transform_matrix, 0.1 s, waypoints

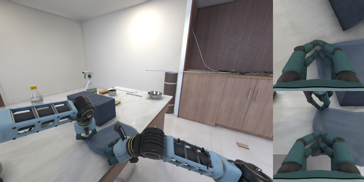R 502 6 831, 57 58 -58, 71 -70 0, 0, tips 19 -2 132, 19 8 132, -19 9 132, -19 -8 132. L 638 127 827, 47 17 -86, 34 -94 0, 0, tips 19 4 131, 19 -5 133, -19 -7 132, -19 10 132. Camera 145 -22 1191, 93 -21 -29, -22 -98 0
right matrix: 0.407 0.714 0.570 0.502 0.414 -0.700 0.582 0.006 0.814 -0.001 -0.580 0.831; gripper: 0.000; thumb: 0.019 -0.002 0.132; index: 0.019 0.008 0.132; middle: -0.019 0.009 0.132; ring: -0.019 -0.008 0.132
left matrix: 0.813 0.340 0.473 0.638 0.292 -0.940 0.174 0.127 0.504 -0.003 -0.864 0.827; gripper: 0.000; thumb: 0.019 0.004 0.131; index: 0.019 -0.005 0.133; middle: -0.019 -0.007 0.132; ring: -0.019 0.010 0.132

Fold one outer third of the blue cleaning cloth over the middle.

right matrix: 0.407 0.716 0.568 0.477 0.415 -0.698 0.583 0.064 0.814 -0.002 -0.581 0.834; thumb: 0.019 0.024 0.114; index: 0.019 -0.030 0.105; middle: -0.019 -0.029 0.105; ring: -0.019 0.030 0.105
left matrix: 0.812 0.345 0.470 0.619 0.300 -0.938 0.172 0.174 0.501 0.001 -0.866 0.830; gripper: 0.001; thumb: 0.019 -0.020 0.115; index: 0.019 0.034 0.102; middle: -0.019 0.032 0.103; ring: -0.019 -0.028 0.105
